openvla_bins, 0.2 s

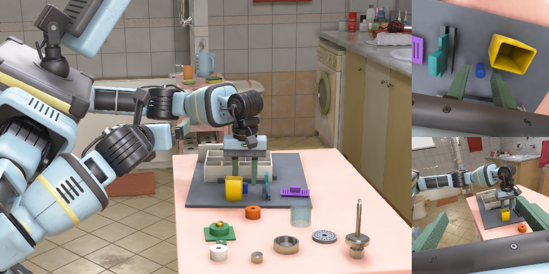R -98 -20 1221, 22 -21 95, 97 -4 -23, 110. L 104 116 1591, 1 96 28, -100 -1 10, 36. Base. Camera 603, -2 -96 -28

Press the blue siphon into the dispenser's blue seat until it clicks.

128 128 128 128 128 128 255 128 134 129 128 128 128 83 128 128 128
